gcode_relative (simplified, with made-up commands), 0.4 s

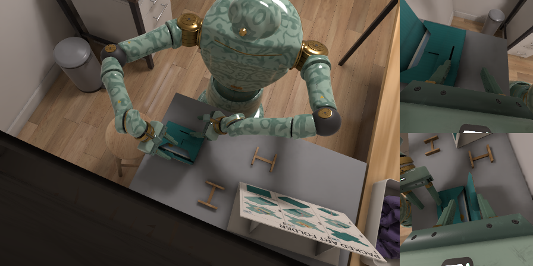R 604 -183 128, 6 62 -78, 99 -15 -4, 51. L 454 -122 40, -7 -73 -68, -99 12 -3, 70. Base. Camera 850 -17 1075, -33 -8 -94, -26 97 1

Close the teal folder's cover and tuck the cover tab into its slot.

T1 G91 G1 X-26.8 Y3.7 Z-33.3 A0.0 B0.0 C0.0 S50.4
T2 G91 G1 X0.0 Y0.0 Z0.0 A0.0 B0.0 C0.0 S70.1
